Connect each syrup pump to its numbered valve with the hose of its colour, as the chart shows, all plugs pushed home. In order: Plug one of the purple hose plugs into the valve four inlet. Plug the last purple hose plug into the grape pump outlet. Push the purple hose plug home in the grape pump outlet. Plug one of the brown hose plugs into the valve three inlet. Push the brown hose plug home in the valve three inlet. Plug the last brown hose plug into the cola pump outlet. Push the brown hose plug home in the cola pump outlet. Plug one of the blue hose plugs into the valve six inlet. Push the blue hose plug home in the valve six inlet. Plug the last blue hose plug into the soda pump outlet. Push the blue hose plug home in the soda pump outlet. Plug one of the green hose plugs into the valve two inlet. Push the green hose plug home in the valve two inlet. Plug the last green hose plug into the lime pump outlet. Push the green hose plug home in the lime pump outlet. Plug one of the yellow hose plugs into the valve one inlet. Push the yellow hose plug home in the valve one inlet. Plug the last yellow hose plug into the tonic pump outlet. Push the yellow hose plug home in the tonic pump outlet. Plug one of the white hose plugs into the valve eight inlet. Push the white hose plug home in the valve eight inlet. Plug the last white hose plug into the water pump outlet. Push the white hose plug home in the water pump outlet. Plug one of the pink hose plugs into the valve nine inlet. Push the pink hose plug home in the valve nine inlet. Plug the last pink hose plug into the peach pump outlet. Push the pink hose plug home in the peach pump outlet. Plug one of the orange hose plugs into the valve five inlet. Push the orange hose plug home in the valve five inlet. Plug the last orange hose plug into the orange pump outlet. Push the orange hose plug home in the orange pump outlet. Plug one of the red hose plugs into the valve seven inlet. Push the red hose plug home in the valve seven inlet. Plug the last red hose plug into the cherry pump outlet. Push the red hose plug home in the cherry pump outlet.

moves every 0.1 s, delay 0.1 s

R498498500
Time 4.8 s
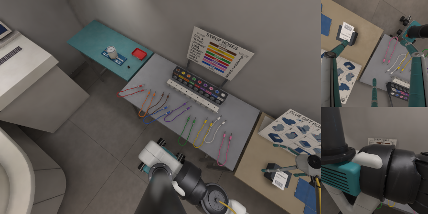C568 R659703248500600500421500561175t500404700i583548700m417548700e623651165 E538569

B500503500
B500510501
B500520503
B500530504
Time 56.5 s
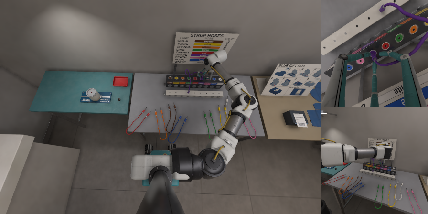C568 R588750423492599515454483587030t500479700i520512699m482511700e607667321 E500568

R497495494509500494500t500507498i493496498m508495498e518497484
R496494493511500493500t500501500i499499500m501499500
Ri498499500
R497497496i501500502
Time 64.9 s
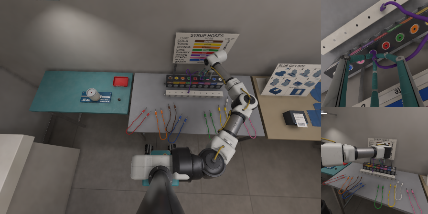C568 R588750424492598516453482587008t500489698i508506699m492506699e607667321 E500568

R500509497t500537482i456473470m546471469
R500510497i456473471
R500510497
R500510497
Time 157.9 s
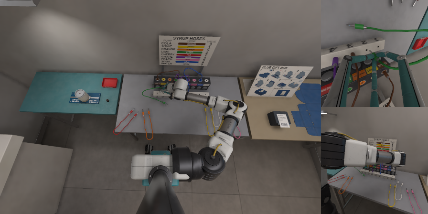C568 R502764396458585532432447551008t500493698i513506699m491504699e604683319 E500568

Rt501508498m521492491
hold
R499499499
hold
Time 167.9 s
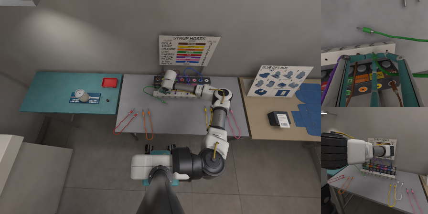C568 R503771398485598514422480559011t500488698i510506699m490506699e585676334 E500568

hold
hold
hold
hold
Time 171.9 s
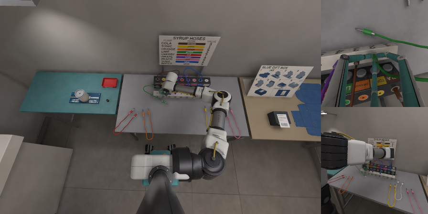C568 R503776398482597513422478559015t500487697i512507698m487508699e584680333 E500568

R502477497t500483502i514508501m486508500e508486500
R504468496t500485502i513507501e511482500
R505460494e513480499
R508449493500501496500i503502500e510472502
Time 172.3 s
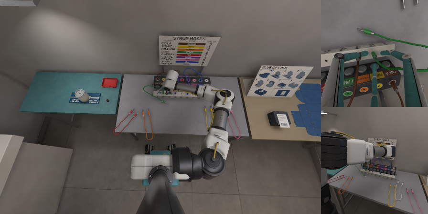C568 R504769397482597513422478559047t500470699i526515699m474516699e587676333 E500568

R509443488499503490500t500499500i501501500
R505444480498505480500
R498454471498508470500
R485481466498510463500
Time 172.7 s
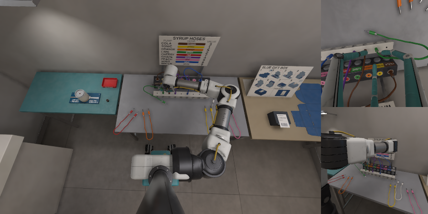C568 R507751393495599513422488562050t500469699i527516699m473516699e588666334 E500568

R474509464499511459500e404495529
R468533465500511458500e387513522
R466544467501511458500e376521510
R470550471502510461500e380530495
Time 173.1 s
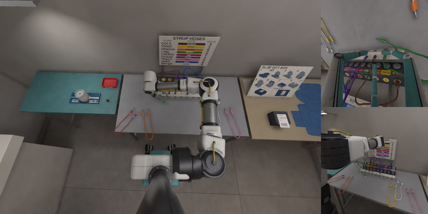C568 R503755382540591509433523571050t500469699i527516699m473516699e561662343 E500568

R476552476503508466500e390541482
R486548483503505475500
R495543490502503484500
R502534495
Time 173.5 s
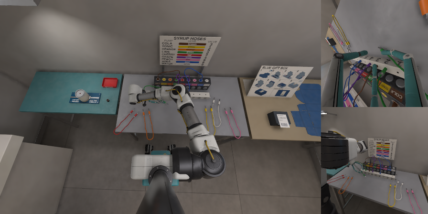C568 R500772374573568505454544577050t500469699i527516699m473516699e523678338 E500568

R504526498501500497500
R503516499
hold
hold
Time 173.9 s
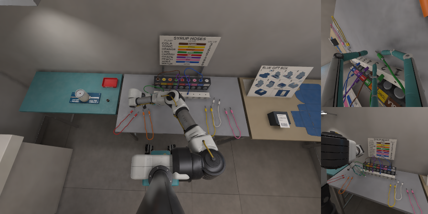C568 R501778374575566505455545578050t500469699i527516699m473516699e519683335 E500568

hold
hold
R504507503t500502500i498499500m501499500
R508515508t500504500i496498500m503498500
R509519511t500504500i496498500
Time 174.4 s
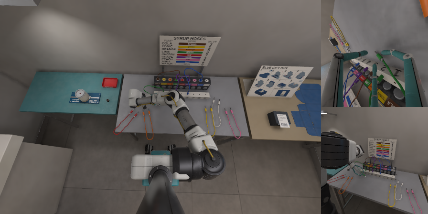C568 R501779374574567506455544577050t500469699i527516699m473516699e519684335 E500568

R506518513t500504500i496498500m503498500
R502514511500499500500t500504500i496498500m503498500
R500509508t500504500i496498500m503498500
R500506505t500504501i497498501m503498501
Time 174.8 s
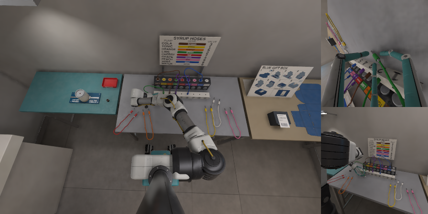C568 R504785378575566505455545577038t500475699i520512699m477513699e516689332 E500568

Rt500504500i498499501m503498500
R500503501t500505500i497500501m504498500
Rt500506500i497500501m504498500
Rt500505500i497500501m504498500
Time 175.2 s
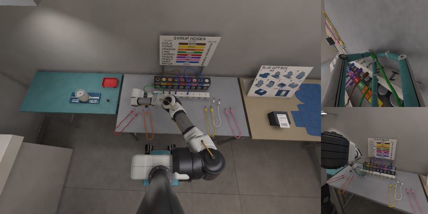C568 R504787380574567506454544577025t500480699i514506699m481511699e515690331 E500568

Rt500505500i497499501m504498500
R500500499t500505500i496499500m504498500
Rt500505500i496498500m504497500
R500499499t500499500i499500500m500499500
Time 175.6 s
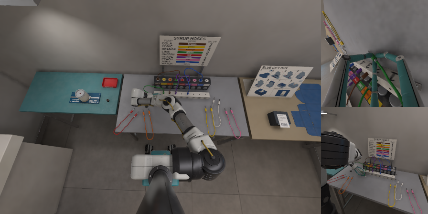C568 R504788380574567506454544577014t500487700i509505700m485509700e514691330 E500568

Rt500506498i493496497m507495497
Rt500512495i487493494m514492494
Rt500516494i482490492m519489492
Rt500514495
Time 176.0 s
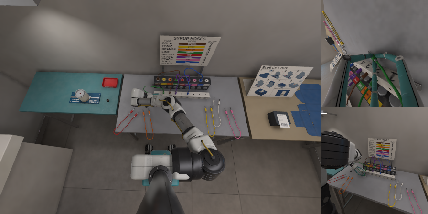C568 R504788380574567506454544577011t500489699i508504699m486508699e514691330 E500568

hold
R500498499
hold
hold
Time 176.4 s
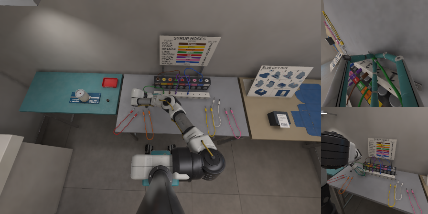C568 R504788380575566506454544577010t500490699i507503699m487509699e514691330 E500568

hold
R500499499
Ri482492492
R500497497
R500494495
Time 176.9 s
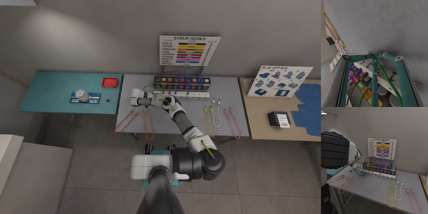C568 R504787380574566506454544577010t500490698i507504699m487509699e514691330 E500568

R501488496
R502481498
R504470501501500502500
R507461503501499504500
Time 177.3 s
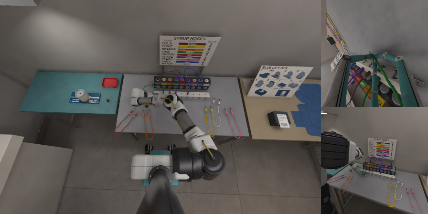C568 R504784380574567506454544577010t500490698i507504699m487509699e517688332 E500568

R511449503501498508500
R515440502502497511500e559447526
R518431500502496514500e570440522
R520427498503495517500t500511496i482493492m519488492e576439515
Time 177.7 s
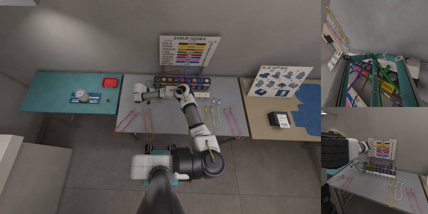C568 R508768381567573510448538576010t500490698i507504699m487509699e532675340 E500568

R522425497503495519500e581441506
R523424496503494521500
R523424496503494522500
R523425497503493523500
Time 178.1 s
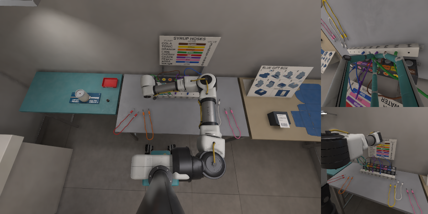C568 R514744381549586517436522573010t500490698i507504699m487509699e558655344 E500568

R524426500503493523500
R525430506504493524500
R526440521504493524500e571481463
R527452538504493524500
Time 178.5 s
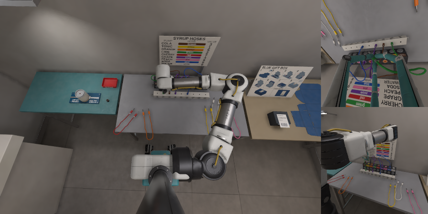C568 R520719384518595525426497567010t500490698i507504699m487509699e592642333 E500568

R527465553504493524500
R526474562504493524500
R526480566505493523500
R526486566505493522500
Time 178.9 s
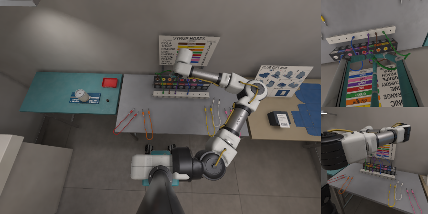C568 R526710400493596528425477562010t500490698i507504699m487509699e603642326 E500568

R524502560505494520500i481494492e512521492
R521522551505495519500e509527495
R515545534505495517500e509532494
R509560517504496515500
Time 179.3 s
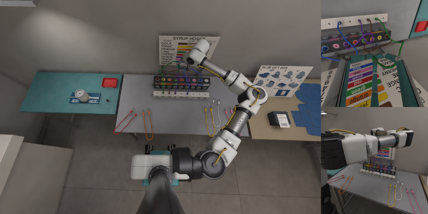C568 R532714421467589531429455554010t500490698i507504699m487509699e608651322 E500568

R504567505503497510500
R500566500
R499560499502500502500
R498552498
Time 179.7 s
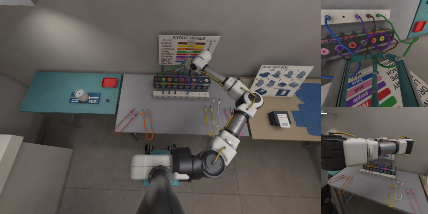C568 R533732423458585531432448551010t500490698i507504699m487509699e609660321 E500568

R499540498t500513496i483490493m518488493e496518500
R499529498e497512499
R499517499
hold
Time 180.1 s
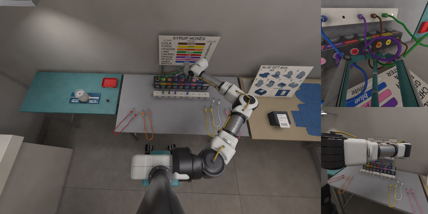C568 R533747423458585532432447551010t500490699i508503699m488510699e608667321 E500568

hold
hold
hold
hold
R500499500500492500500
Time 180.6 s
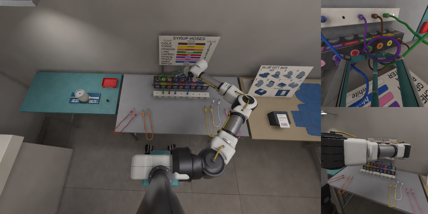C568 R533748423458585532432447551010t500490699i508502699m489510699e608668321 E500568

R502499502500484500500
R502498503500478500500
R502499504500475500500
R501498503500474500500
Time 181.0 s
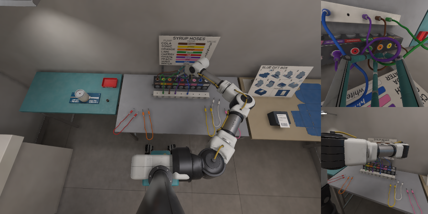C568 R534748424453585525424447539010t500490699i508502699m489510699e606669323 E500568

R501499503500476501500
R500498501500483501500
R499498500500490500500
hold
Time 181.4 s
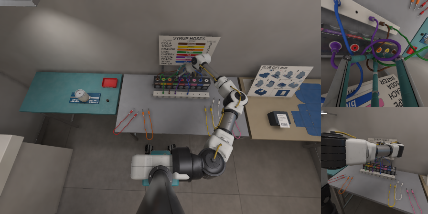C568 R534748424448585512418447519010t500491699i508502699m489510699e598670328 E500568

hold
R500499499500500500500
hold
hold
R498500500497500498500
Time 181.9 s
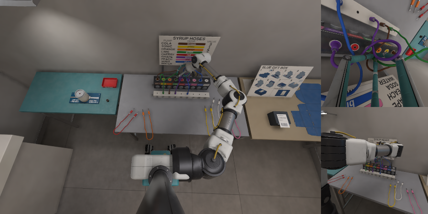C568 R534748424448585511417447518010t500491699i508502699m489510699e597670328 E500568

R496500501493500497500
R494501503490500496500
R493502503488500495500
R493502503488500495500
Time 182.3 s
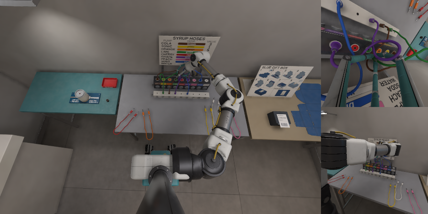C568 R533749425451587505416451522010t500491699i508502699m489510699e588669333 E500568

R493501503489500495500
R495500501492500496500
hold
hold
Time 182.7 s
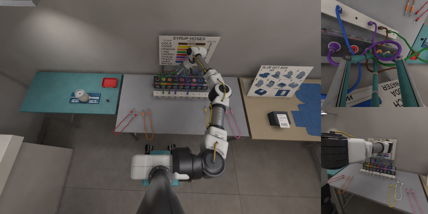C568 R532750425455589495414458527010t500491699i508502699m489510699e577668338 E500568

hold
hold
hold
R500500496
